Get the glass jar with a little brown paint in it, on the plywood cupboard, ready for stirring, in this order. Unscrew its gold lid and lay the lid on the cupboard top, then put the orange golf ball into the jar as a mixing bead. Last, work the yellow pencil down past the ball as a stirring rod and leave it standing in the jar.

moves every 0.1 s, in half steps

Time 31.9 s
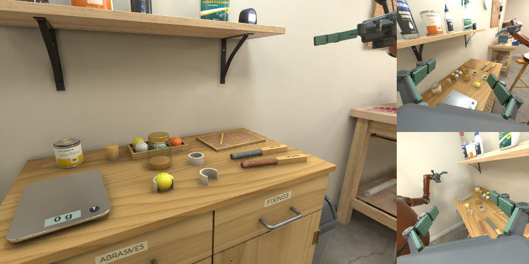C516 R589478408403517482483507598138e679526362 L428483326544513589582536455138e439538219

R500500500500500500460 L500500500500500500464
R494502499496500499460 L502504502
R486506500488502496460 L501508508498500498500
R465516503473502490460 L504520519497498496500
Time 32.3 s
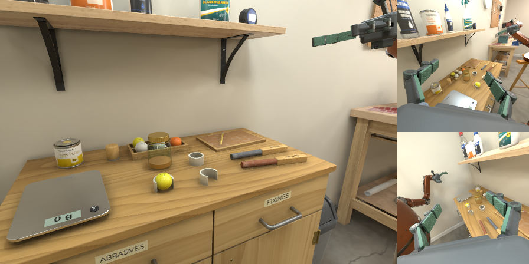C516 R587478409403517482484510598120e679526362 L428483327544513589582535455122e439539219

R445526505456504484465 L506532533495498493500
R421536506437508475500 L508548547493498491500
R400546507421512469500 L510560560491496491500
R386552505414514462500 L515570569489496489500
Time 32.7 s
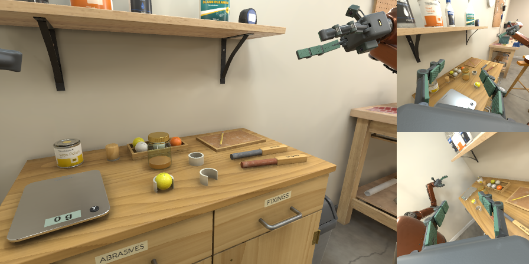C516 R575484410405523479491545589090e677523366 L429491335543514589584529455102e440540221

R379554502411516458500 L518576575487496488500
R375554500413518454500 L522578578487498488500
R374556495416522450500 L522578578487498490500
R374556493420526447500 L524576576487498490500
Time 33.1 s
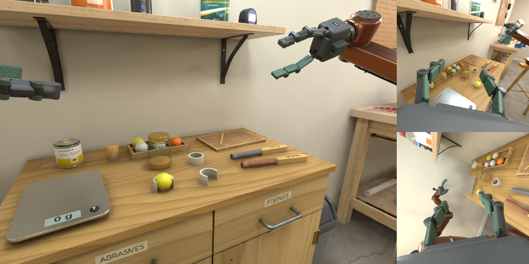C516 R555493410410535473514580558090e669515373 L432503347543518588586521454102e441543225

R374556489423530445500e418450552 L528574574485500492500e509518541
R373554487427534442500 L532572575485500492500e506514545
R371556485432538438500 L534572575485502494500e506512549
R369556483438542437500 L536572577485502494500
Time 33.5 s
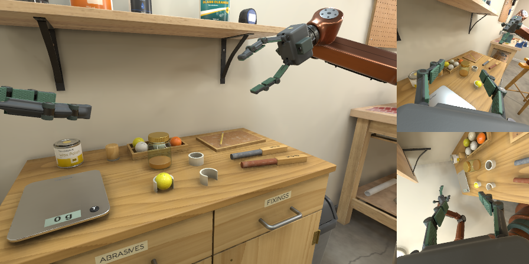C516 R535502408419551470548586517090e655507382 L438515359545523586586513451102e442546232

R370556479442548434500 L538572576484504496500
R374556479448554435500 L540572576484504496500
R376556479456560434500 L545570575484504498500
R379556482464566435500 L545568575484504498500
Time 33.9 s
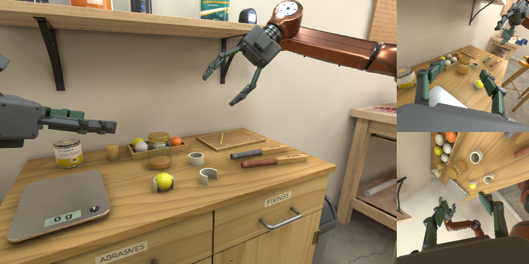C516 R514511405434570474575562477090e635496388 L444527372548529583585507448102e443547241

R383552482474572438500 L549566575484506500500
R387550485482578441500 L551566573484506500500
R390546489491584446500 L551566571484506502500
R394544492498588453500 L550566567486506502500
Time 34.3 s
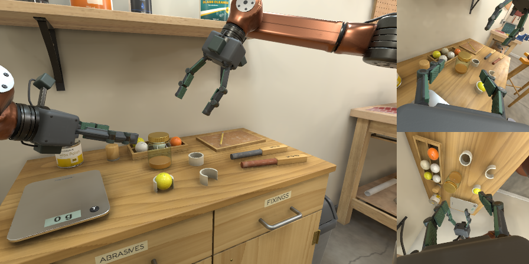C516 R496519403452587489572533439090e613484388 L452537383551536578583502445102e445547251

R400538497507592461500 L546562563490506503500
R407532500512588467500 L541556554492504503500
R419526501517580476500 L534548545
R435518501518566484500 L524536533
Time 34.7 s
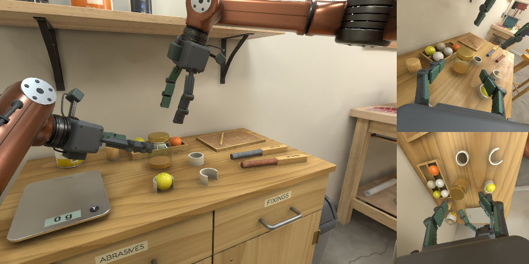C516 R482525403469594513542526413090e590473381 L458546392553540575582500442102e447547260

R453512502515548490500 L517526522
R473506503511532493500 L510516513
R488502502506516497500
hold
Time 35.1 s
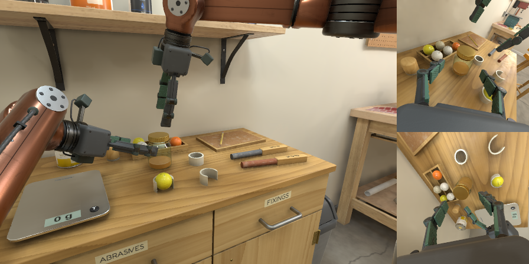C516 R477526403476594523528529408090e579470375 L460549394552540575582500443102e449548262

hold
hold
L505502505
L511506511
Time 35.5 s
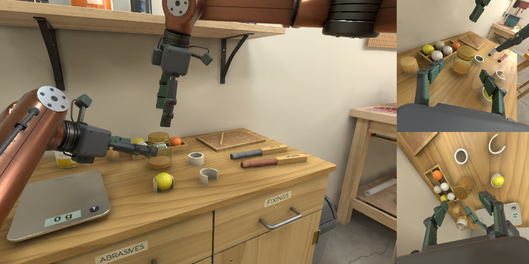C516 R477526403476594524527530409090e579470375 L460549395552540575582500443102e449549262

L519512525
L527520538
L536528549
L543532556
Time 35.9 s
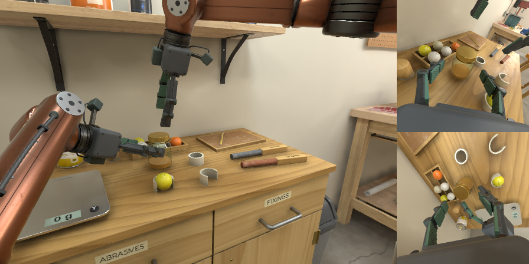C516 R477526403476594524527530409090e579470375 L464553401553540575582500443102e451549266

L543532556
L541530554
L532524545
L526518534
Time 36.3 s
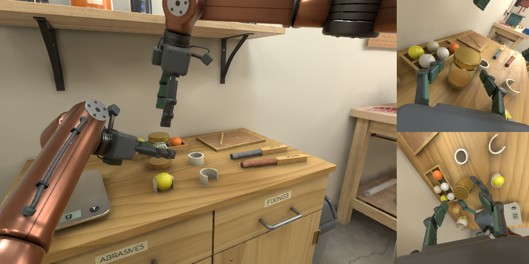C516 R477526403476594524527530409090e579470375 L470558409553540575582500442102e456550274

L517512522
L510506513
L505502507
hold
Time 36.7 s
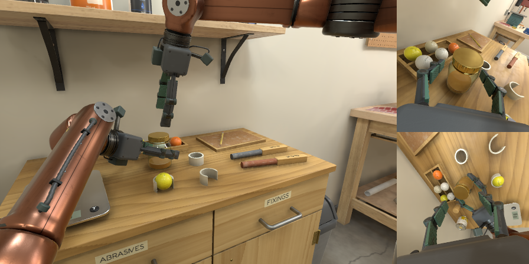C516 R477526403476594524527530409090e579470375 L472559411552540575582500443102e458550276

L502500500
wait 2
L500500500500500500460
L500500500500500500460
L500498500500500500460
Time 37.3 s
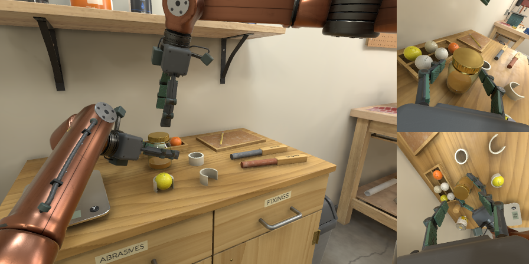C516 R477526403476594524527530409090e579470375 L472559412552540575582500443095e458550276

L500498498500500500460
L502498498500500500460
L500500498500500500460
L500500500500500500460
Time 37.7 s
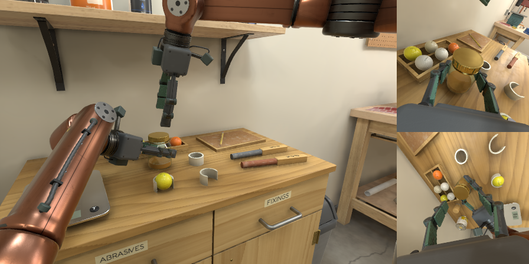C516 R477526403476594524527530409090e579470375 L472559411552540575582500443068e458550276

L500500500500500500490
L500500500500500500490
L500500500500500500490
hold
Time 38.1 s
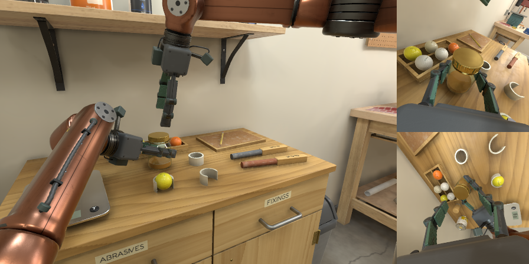C516 R477526403476594524527530409090e579470375 L472559411552540575582500443068e458550276

hold
L500496500
L500492500
L500486500500500502500
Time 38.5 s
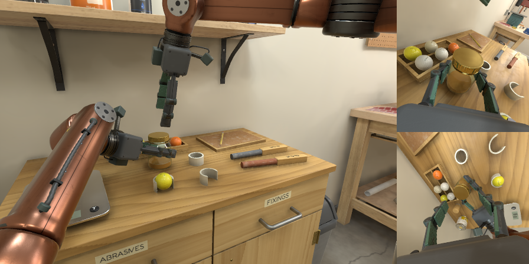C516 R477526403476594524527530409090e579470375 L472559411552540575582500443067e458550276

L502476500503500504500
L502472500509500509500
L502474500514502514500
L500480498520502519500
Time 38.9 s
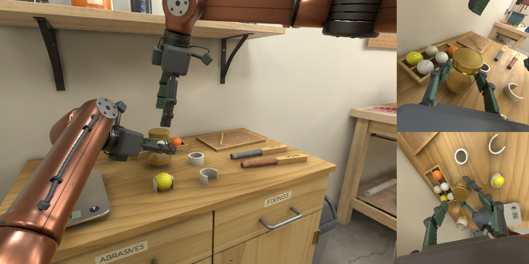C516 R477526403476594524527530409090e579470375 L472555412551540576582505443067e457550276

L500484500525500524500
L500488500527500526500
L500490500525500525500
R500502500 L500494500521500521500
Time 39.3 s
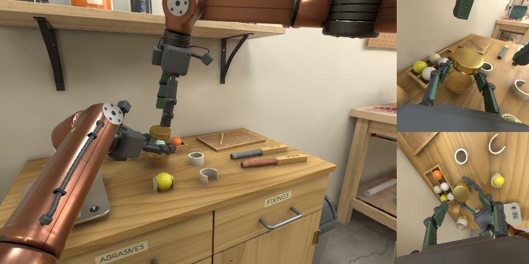C516 R477526403476594524527530409090e579470375 L472554412546536581580524444067e458553273

R500508502 L500494500516500516500
R497518504 L500496498511500510500
R497530508
R494538511
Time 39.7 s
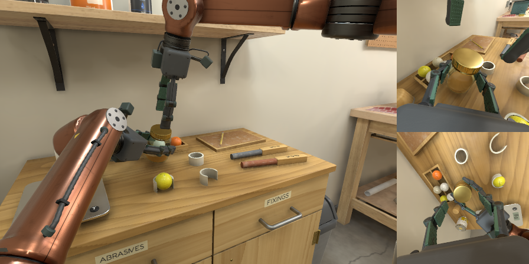C516 R477529404476594524527530409090e578471375 L472553412543533584578533446067e459554271

R494544513 L502498500
R494542513
R492538511
R493530507
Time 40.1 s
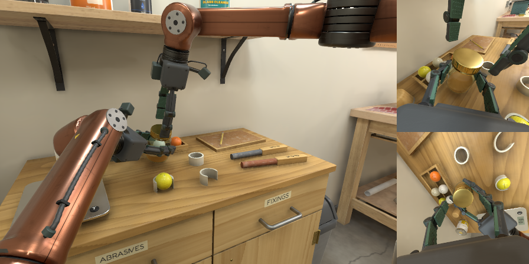C516 R476535406476594524527530409090e577475375 L472553412543533584578534447067e459554271

R496522503
R497514504
hold
hold
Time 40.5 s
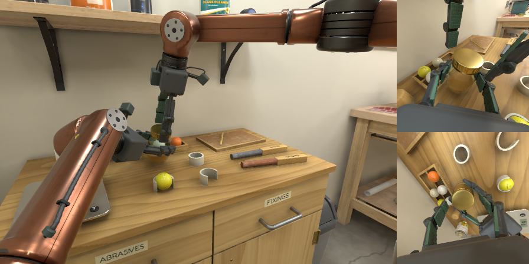C516 R475539407476594524527530409090e576477374 L472553412544533584578533447067e459554271

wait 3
R502498498
L500496498
hold
hold
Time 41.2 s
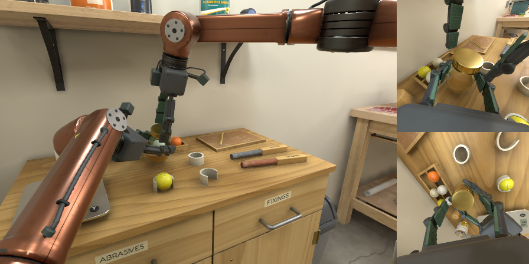C516 R475539407476594524527530409090e576477374 L472553412544533584578533447067e459554271

hold
R500498498500500500460
R500498498500500500460
R500498498500500500460
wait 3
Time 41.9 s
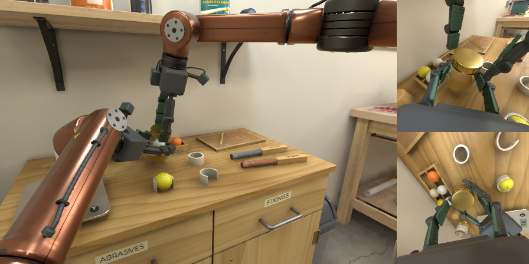C516 R475538406476594524527530409079e576477374 L472553412544533584578533447067e459554271

R502498500500500500460
R502498500500500500460
R502498500500500500460
R502500500500500500490
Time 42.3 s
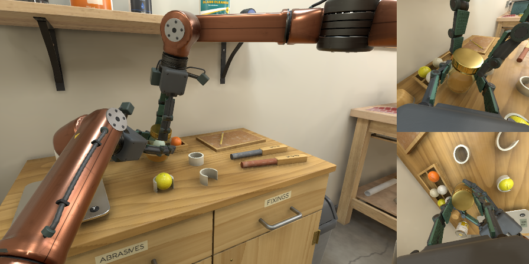C516 R475538407476594524527530409060e576477374 L472553412544533584578533447067e459554271

R502500500500500500490
R500500498500500500490
hold
hold
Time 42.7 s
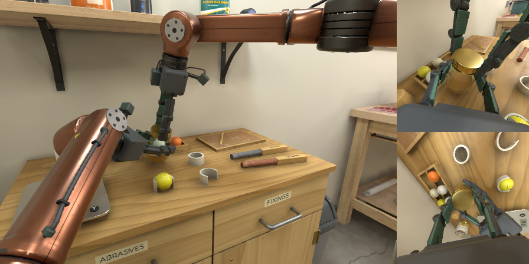C516 R475538407476594524527530409059e576477374 L472553412544533584578533446067e459554271

R500498498502496500500
R502498500507478495500
R502498500513454490500
R502498498523416479500
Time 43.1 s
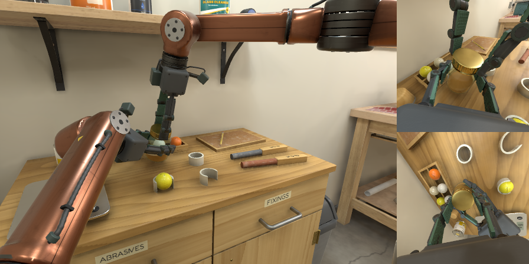C516 R475538407475594524538532413059e576476375 L472553412541532585579534449067e460555270

R502500498530384470500 L502500498498506502500
R502498498537366467500 L502500498
R500498498537360465500 L502498498497508504500
R500498500537360465500 L502498498498504502500
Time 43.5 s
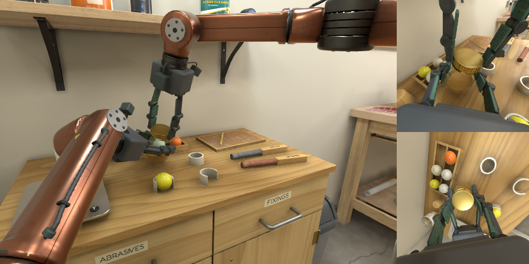C516 R475538406475594524589532466059e577476375 L472553412543533584577534447067e459554271

R500498500537360465500
R500498500537360465500
R500498500539360467500
R500496500539362467500
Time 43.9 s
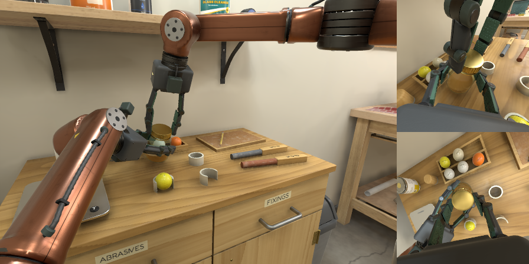C516 R475538406476594523589512544059e576476374 L472553412544533584577534446067e459554271

R500496500539362467500
R500496500539362467500
R500498500537360467500
R500498500537360467500
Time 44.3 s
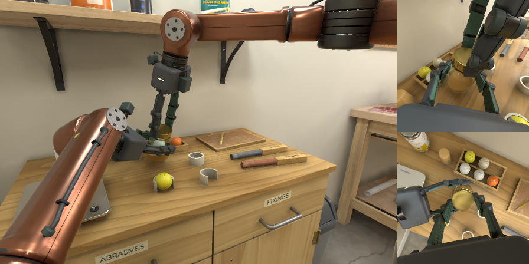C516 R475538406476594523534486593059e576475374 L472553412543533584577534446067e459554271

R500498500537360467500
R500498498537360467500
R500498498537360467500
R500498498537360467500
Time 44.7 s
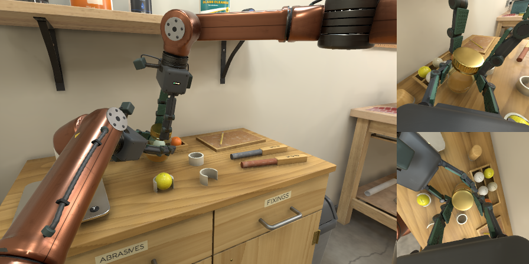C516 R475538406476594523457468584059e576475374 L472553412543534584577534446067e459554271

R500498498537360467500
R500498500537360467500
R500498500537362467500
R500498500537362467500
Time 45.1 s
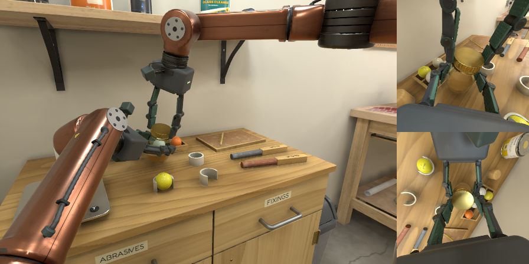C516 R475538406476594524407470523059e577475374 L472553412543534584577534446067e459554271

R500498498537362467500
R500498498537360467500
R500496498535368466500
R500492498525402475500
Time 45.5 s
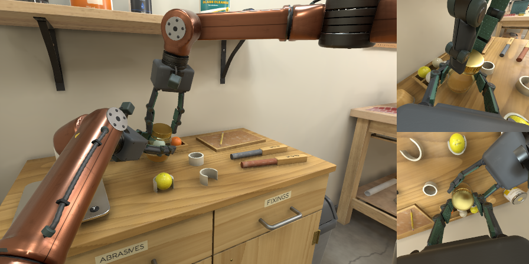C516 R475538406476594524415491448059e577474375 L472553412544533584577534446067e459554271

R503490496 L500498500
R503490496
hold
hold
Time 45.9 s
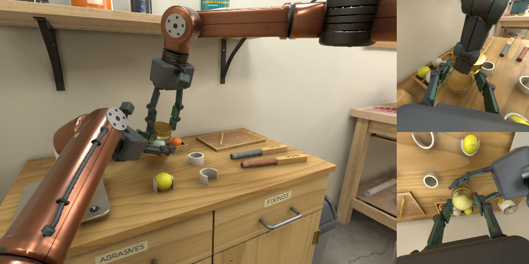C516 R475536406476594524424497435059e577474375 L472553412544534583577534446067e458554271

hold
R502498500
R502494498
R506488497
R511486495498504502500
R525486493496514501500
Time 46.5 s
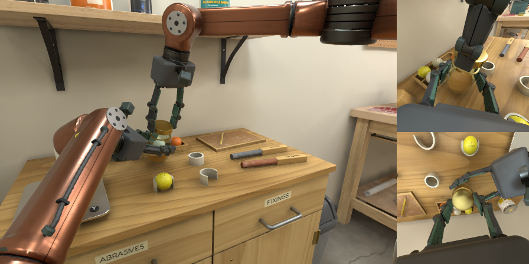C516 R476535406476594524423496436059e578473375 L472553412544534583577534446067e458554271

R541490493490526503500 L500498500500498500500
R563498494483544504500
R581508495479560507500
R598518495475572507500
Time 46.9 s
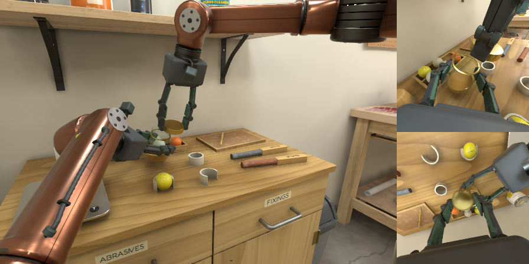C516 R486535405478595522410489457059e585472379 L472553412543534584578533447067e459554271

R605524496473580506500
R603536496471584502500 L502498498498500498500
R598548495470586500500 L500500498497500496500
R588564493469586494500 L500502498491500491500
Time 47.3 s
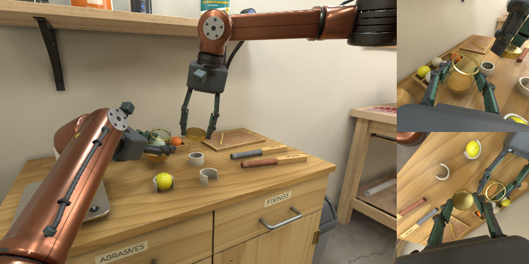C516 R502541404484598516401484504059e597473384 L472553412543534583578532446067e459554271

R581574495469584490500 L500502498486500484500
R573580496471582488500 L502504498481500479500
R567580497476576487500 L500504498477500477500
R555574497481564487500 L500508498475500475500
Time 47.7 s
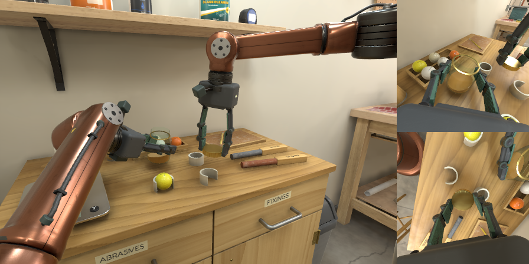C516 R514553403495600505412494548059e602479385 L472554411547537580581517444067e458552273

R543564498485550488500 L500508500477500477500
R527552497491532493500 L500512500481500479500
R517542496495518495500 L502516498484500486500
R508530497 L500516498
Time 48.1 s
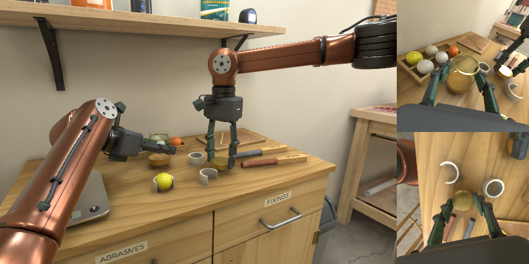C516 R518561403500600500422500563059e603484386 L472556412551540576582503443067e457550276

R504524499 L502514498495500495500
R500516500 L500512498
R500512500 L500510498
hold
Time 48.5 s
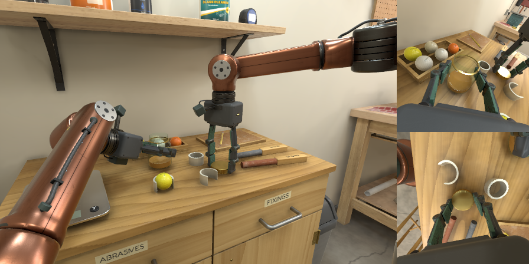C516 R518565403500600499423501564059e602486386 L472558411552541575582500443067e458550276

hold
L502498500
hold
hold
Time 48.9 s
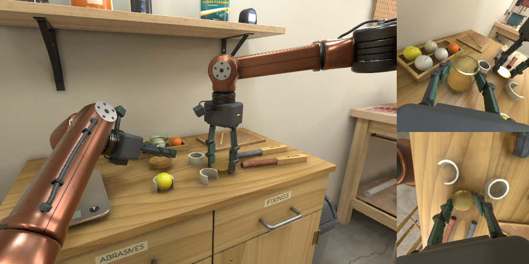C516 R518565403500600500423500564059e602486386 L472559411552541575582500443067e458550276

R500498500500502500517
hold
hold
hold
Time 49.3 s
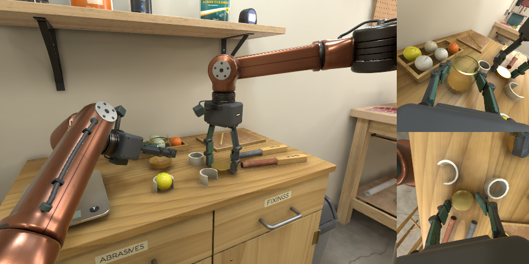C516 R518565403500600500424500564077e602486386 L472559412552541575582500443067e458550276

hold
hold
R500496498
R500492498
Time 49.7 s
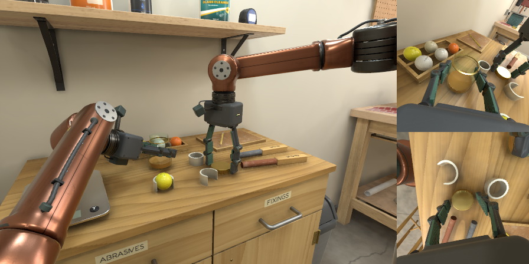C516 R518565403500600500424500564077e602486386 L472559412552541575582500443067e458550276

R500482500
R498470502500502502500
R489460511499506508500
R475454519496514516500
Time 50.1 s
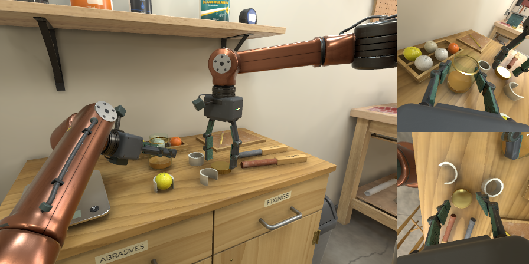C516 R518561404499600500424500565076e603484386 L472559412552541575582500443067e458550276

R457456535492526527500
R439460550489538537500
R425468567486550547500
R417470580483558552500
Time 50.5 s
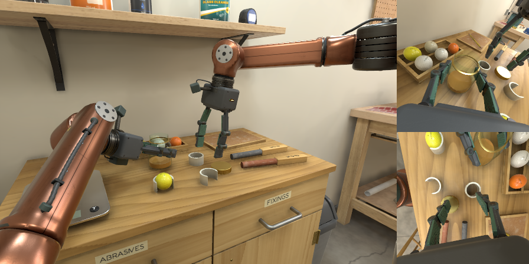C516 R508554412478598496441490580076e604486386 L472559412552541575582500443067e458550276

R416472588481562554500
R419472594481564554500
R422472599479566554500
R428472601479568554500
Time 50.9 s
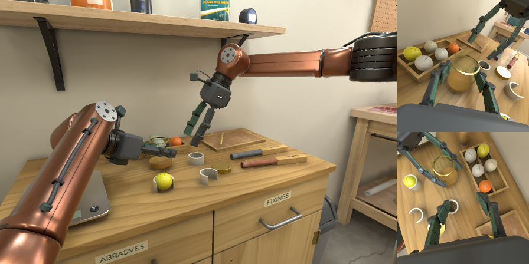C516 R496550425454589497471488595076e603493386 L472559412552541575582500443067e458550276

R439474597479564550500
R450478586482558542500
R463484570485546534500
R473488551489534525500
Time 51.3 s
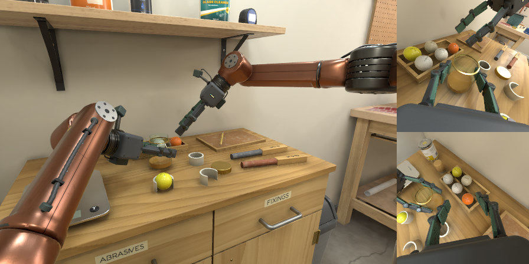C516 R487547439434575506505497600076e602499385 L472559412552541575582500443067e458550276

R484494532494520515500
hold
hold
R500498500500502502500
